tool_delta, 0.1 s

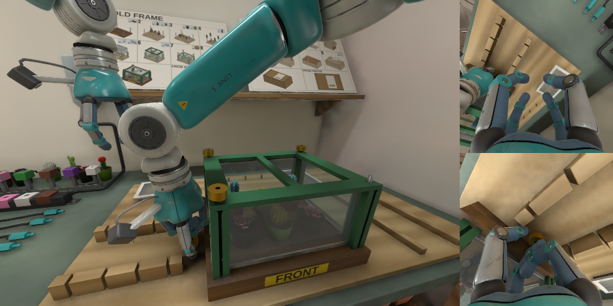R -73 240 230, 14 99 7, -28 -3 96, 39, tips 0 -26 123, -17 0 79, 0 26 123, 10 0 104. L -232 67 303, 0 100 0, -100 0 -3, 35, tips 0 24 123, 24 0 123, 0 -25 123, -24 0 123. Base. Camera 1109, 0 29 96, 100 0 0

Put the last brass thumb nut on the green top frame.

R500500500500500500490t500506501i499500500m500496501r502500498 L500500500500500500501t500500500i500500499m500500500r500500500 B500500500
